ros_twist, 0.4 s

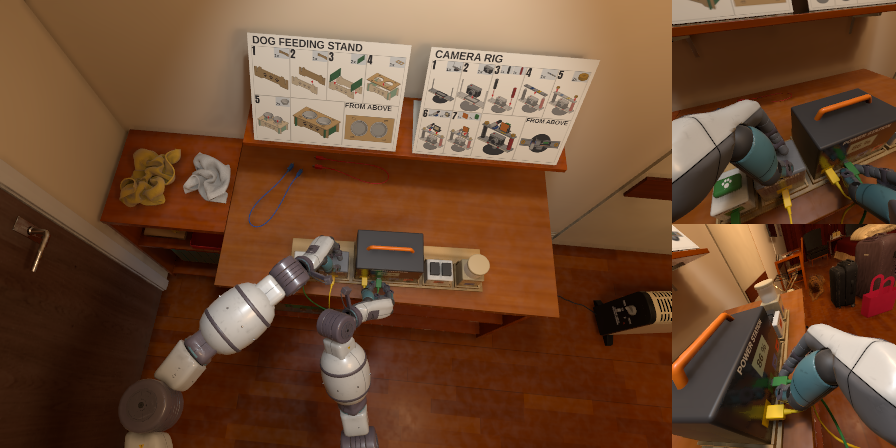R 718 -526 810, 66 -33 -67, -53 -84 -11, 2, tips 20 41 153, 25 73 155, 9 56 79. L 818 -418 886, -19 -39 -90, -90 44 0, 3, tips 21 -42 153, 24 -75 155, 9 -54 93. Base. Camera 443 -276 2181, 36 -13 -93, -32 -95 1

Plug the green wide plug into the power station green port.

right_twist: {linear: {x: 0.007, y: -0.002, z: 0.000}, angular: {x: 0.00, y: 0.00, z: -0.01}}
right_gripper: {position: 0.000}
right_thumb: {thumb_x: -0.010, thumb_y: 0.001, thumb_z: -0.001}
right_index: {index_x: 0.000, index_y: 0.000, index_z: 0.000}
right_middle: {middle_x: 0.000, middle_y: 0.000, middle_z: 0.000}
left_twist: {linear: {x: 0.000, y: 0.000, z: 0.000}, angular: {x: 0.00, y: 0.00, z: 0.00}}
left_gripper: {position: 0.010}
left_thumb: {thumb_x: 0.000, thumb_y: -0.002, thumb_z: 0.000}
left_index: {index_x: 0.000, index_y: 0.000, index_z: 0.000}
left_middle: {middle_x: 0.000, middle_y: 0.000, middle_z: 0.000}
cmd_vel: {linear: {x: 0.000, y: 0.000}, angular: {z: 0.000}}
